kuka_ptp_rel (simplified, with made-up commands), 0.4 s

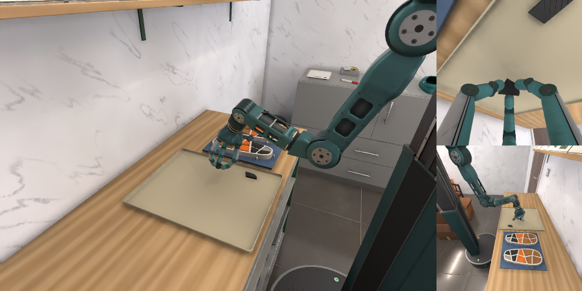R joints 26 13 97 -18 -79 -113, 493 -191 68, 34 18 -92, -7 98 16, 23, tips 0 -19 152, 18 10 152, -17 10 152. Torso joints 750. Base. Camera 416 602 622, 9 -85 -51, -99 -11 1

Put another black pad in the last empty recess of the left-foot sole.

PTP_REL {A1 6.03, A2 -3.06, A3 6.12, A4 4.05, A5 -10.03, A6 28.73}
GRIP(8.3)
